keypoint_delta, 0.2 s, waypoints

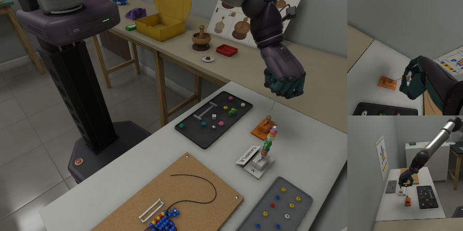R 263 340 431, 0 100 0, 54 0 -84, 3, tips 18 33 107, 19 57 108, 7 45 63, -10 43 56, -22 42 51. Camera 477, -3 68 73, 100 4 0

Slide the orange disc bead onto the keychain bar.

R500501500503501496498500504t500503498i501493496m500500500r500500500l501499501
